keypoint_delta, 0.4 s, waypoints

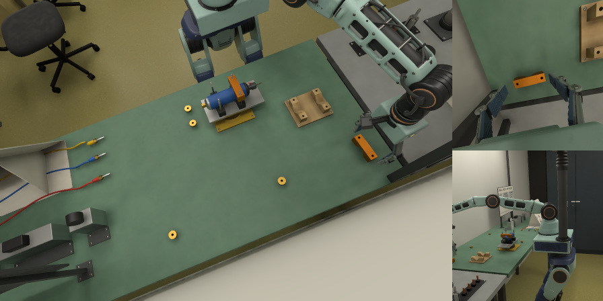R 350 729 286, -1 100 0, -42 0 91, 105. Base. Camera 789, -10 93 36, 99 11 0

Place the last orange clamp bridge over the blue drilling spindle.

R501534505 B500500500
